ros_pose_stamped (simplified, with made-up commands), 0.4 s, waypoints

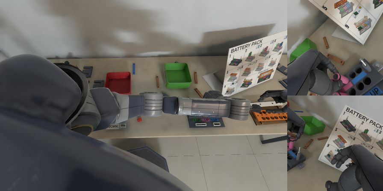R 614 -304 992, -8 33 -94, 55 80 23, 40, tips 15 19 125, 24 74 126, 6 74 125, -10 40 66, -21 39 60. L 519 -100 921, 0 -1 -100, -89 -46 0, 5, tips 15 -32 124, 16 -60 125, 7 -45 63, -10 -43 56, -22 -42 51. Base. Head 34 60. Camera 90 34 1526, 41 27 -87, 55 -83 0
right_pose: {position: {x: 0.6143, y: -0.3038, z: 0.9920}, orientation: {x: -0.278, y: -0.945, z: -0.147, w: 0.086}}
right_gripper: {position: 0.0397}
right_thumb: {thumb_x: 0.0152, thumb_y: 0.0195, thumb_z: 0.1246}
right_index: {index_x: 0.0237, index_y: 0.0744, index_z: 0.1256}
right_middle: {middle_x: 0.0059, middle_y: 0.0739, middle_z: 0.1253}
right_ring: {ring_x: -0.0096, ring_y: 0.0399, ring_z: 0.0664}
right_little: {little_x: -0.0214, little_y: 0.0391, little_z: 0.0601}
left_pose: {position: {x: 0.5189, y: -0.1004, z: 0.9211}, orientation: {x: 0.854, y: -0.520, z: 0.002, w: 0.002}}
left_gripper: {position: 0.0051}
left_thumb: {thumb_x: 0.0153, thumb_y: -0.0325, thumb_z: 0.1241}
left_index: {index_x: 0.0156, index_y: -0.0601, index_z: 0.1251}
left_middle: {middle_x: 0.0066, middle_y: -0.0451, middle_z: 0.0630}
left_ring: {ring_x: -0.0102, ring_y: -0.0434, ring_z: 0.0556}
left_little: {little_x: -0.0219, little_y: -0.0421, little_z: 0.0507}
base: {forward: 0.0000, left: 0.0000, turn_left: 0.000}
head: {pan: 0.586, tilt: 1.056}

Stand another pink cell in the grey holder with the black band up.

right_pose: {position: {x: 0.6143, y: -0.3038, z: 0.9919}, orientation: {x: -0.278, y: -0.945, z: -0.147, w: 0.086}}
right_gripper: {position: 0.0395}
right_thumb: {thumb_x: 0.0153, thumb_y: 0.0192, thumb_z: 0.1246}
right_index: {index_x: 0.0238, index_y: 0.0738, index_z: 0.1257}
right_middle: {middle_x: 0.0059, middle_y: 0.0741, middle_z: 0.1254}
right_ring: {ring_x: -0.0096, ring_y: 0.0399, ring_z: 0.0665}
right_little: {little_x: -0.0206, little_y: 0.0389, little_z: 0.0597}
left_pose: {position: {x: 0.5186, y: -0.1003, z: 0.9171}, orientation: {x: 0.854, y: -0.520, z: 0.002, w: 0.002}}
left_gripper: {position: 0.0000}
left_thumb: {thumb_x: 0.0153, thumb_y: -0.0345, thumb_z: 0.1241}
left_index: {index_x: 0.0156, index_y: -0.0581, index_z: 0.1250}
left_ring: {ring_x: -0.0103, ring_y: -0.0437, ring_z: 0.0554}
left_little: {little_x: -0.0215, little_y: -0.0421, little_z: 0.0507}
base: {forward: 0.0001, left: -0.0002, turn_left: 0.000}
head: {pan: 0.587, tilt: 1.055}
